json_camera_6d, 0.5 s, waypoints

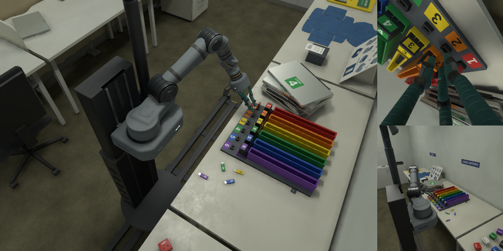R 351 -101 1482, 51 75 43, -67 3 74, 21. Base. Camera 1192, 0 -61 -79
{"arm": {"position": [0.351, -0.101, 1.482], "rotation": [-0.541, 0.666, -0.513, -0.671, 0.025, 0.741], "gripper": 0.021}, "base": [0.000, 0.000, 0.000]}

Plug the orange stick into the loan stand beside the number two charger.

{"arm": {"position": [0.351, -0.098, 1.483], "rotation": [-0.543, 0.664, -0.514, -0.671, 0.025, 0.741], "gripper": 0.000}, "base": [0.000, 0.000, 0.000]}
